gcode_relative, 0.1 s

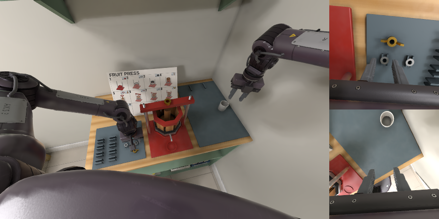R 588 -251 269, 0 0 -100, -8 -100 0, 40. L 352 230 41, 0 0 -100, -40 92 0, 34. Base. Head 11 54. Camera 128 15 731, 57 11 -82, 19 -98 0

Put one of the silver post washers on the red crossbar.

T2 G91 G1 X0.9 Y-0.4 Z-5.0
